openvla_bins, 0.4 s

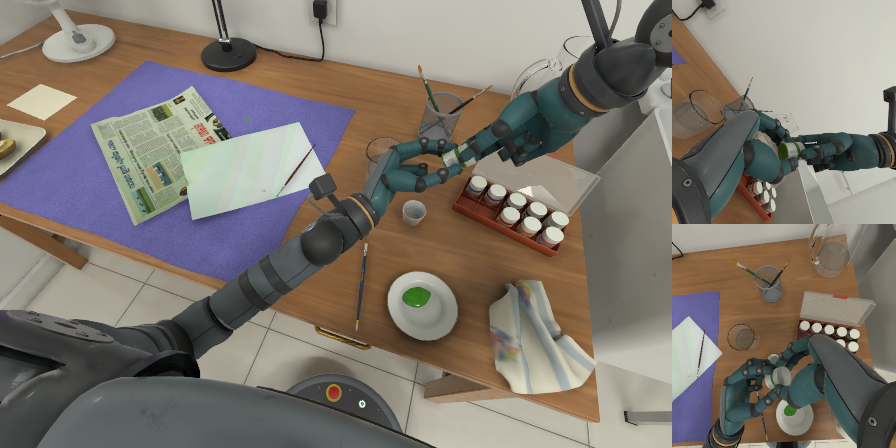R 189 -103 429, -68 44 58, 55 -22 81, 22, tips 10 28 124, 25 64 125, 5 67 125, -10 43 56, -22 42 51. L 166 -91 445, 98 -12 -17, 1 84 -54, 20, tips 19 -28 124, 25 -63 126, 7 -64 125, -10 -43 56, -22 -41 51. Camera 1281, 0 -53 -85

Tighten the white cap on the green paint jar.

128 128 128 120 132 134 21 128 128 128 128 128 128 128 128 128 128 128 128 128 128 128 128 128 128 129 128 128 9 128 128 128 128 128 128 128 128 128 128 128 128 128 128 128
